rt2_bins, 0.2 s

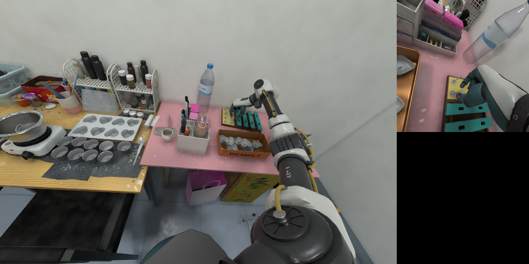R 486 -650 71, 0 0 -100, 93 38 0, 5, tips 15 32 124, 15 61 125, 6 43 74, -10 40 66, -22 39 59. Base. Head -38 36. Camera 167 -60 543, 49 -49 -72, -60 -79 13

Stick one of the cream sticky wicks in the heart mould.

0 128 127 127 128 128 128 242 128 128 128 128 128 128 128 128 128 128 128 128 128 128 128 128 128 128 128 128
